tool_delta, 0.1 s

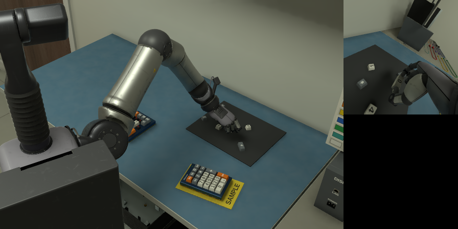R 208 937 1100, 25 94 24, 70 0 -71, 19, tips 14 17 91, 14 60 92, 5 36 58, -8 35 51. Base. Camera 1787, 1 62 78, 100 -1 0

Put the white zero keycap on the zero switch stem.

R451440483501500498496t500502499i500496499m500500500r500500500 B500500500
